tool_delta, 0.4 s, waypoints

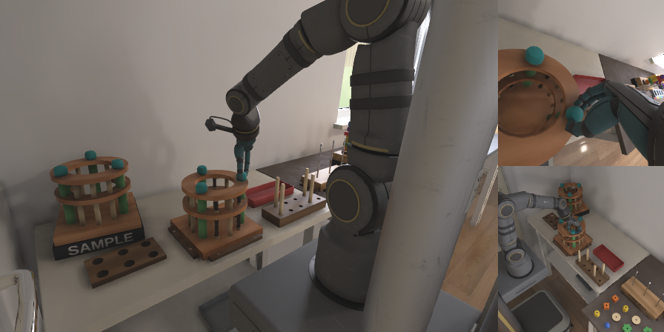R -11 271 680, -3 98 -21, 15 22 96, 30, tips 13 18 105, 20 60 106, 6 61 105. Base. Camera 442, 1 34 94, 100 -3 0

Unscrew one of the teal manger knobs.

R499501499499527622500t499500500i500500500m500500500 B499500500
